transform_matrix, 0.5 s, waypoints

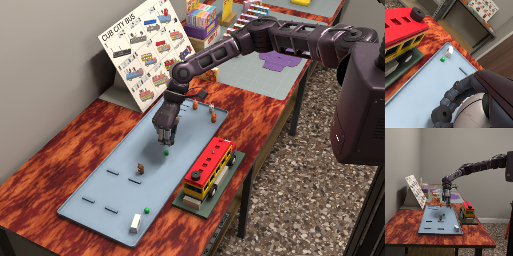R 531 -192 93, 1 0 -100, 38 93 0, 19, tips 13 22 104, 20 55 105, 6 54 105, -8 34 48, -18 33 44. Base. Camera 370 767 987, 7 -75 -66, -100 -10 0
matrix: -0.926 0.378 0.008 0.531 0.378 0.926 -0.002 -0.192 -0.008 0.001 -1.000 0.093; gripper: 0.019; thumb: 0.013 0.022 0.104; index: 0.020 0.055 0.105; middle: 0.006 0.054 0.105; ring: -0.008 0.034 0.048; little: -0.018 0.033 0.044
base: 0.000 0.000 0.000

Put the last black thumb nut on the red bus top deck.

matrix: -0.935 -0.354 0.001 0.455 -0.354 0.935 -0.002 -0.157 0.000 -0.002 -1.000 0.127; gripper: 0.005; thumb: 0.014 0.034 0.101; index: 0.019 0.048 0.103; middle: 0.005 0.048 0.103; little: -0.018 0.034 0.043
